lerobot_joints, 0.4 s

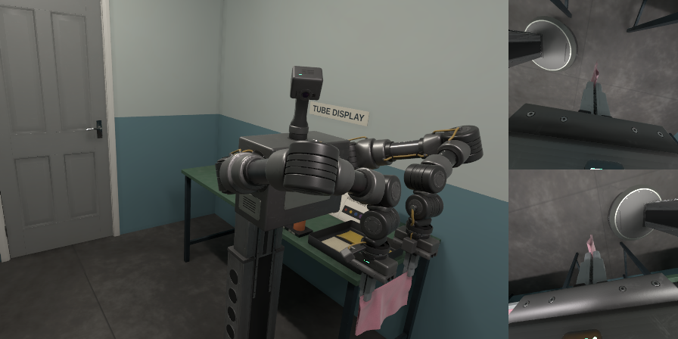R joints 112 13 -110 113 -68 14 98, 457 -92 1082, 0 0 -100, -100 -1 0, 3. L joints 111 17 -109 116 -69 13 99, 454 117 1081, 0 0 -100, 100 2 0, 2. Torso joints 828. Base. Camera 882 -808 1636, -76 58 -30, 59 81 7
{"right_j1.pos": 111.6, "right_j2.pos": 13.1, "right_j3.pos": -109.7, "right_j4.pos": 113.2, "right_j5.pos": -68.3, "right_j6.pos": 13.9, "right_j7.pos": 98.4, "right_grip.pos": 2, "left_j1.pos": 111.2, "left_j2.pos": 16.9, "left_j3.pos": -109.3, "left_j4.pos": 116.2, "left_j5.pos": -69.5, "left_j6.pos": 12.5, "left_j7.pos": 99.1, "left_grip.pos": 2, "t1.pos": 828.3, "forward.pos": 0.0, "left.pos": 0.0, "turn_left.pos": 0.0}

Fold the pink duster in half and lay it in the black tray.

{"right_j1.pos": 111.6, "right_j2.pos": 13.0, "right_j3.pos": -109.7, "right_j4.pos": 113.0, "right_j5.pos": -68.3, "right_j6.pos": 13.9, "right_j7.pos": 98.3, "right_grip.pos": 2, "left_j1.pos": 111.1, "left_j2.pos": 16.9, "left_j3.pos": -109.3, "left_j4.pos": 116.0, "left_j5.pos": -69.5, "left_j6.pos": 12.5, "left_j7.pos": 98.9, "left_grip.pos": 1, "t1.pos": 828.2, "forward.pos": -0.4, "left.pos": 0.0, "turn_left.pos": 0.0}
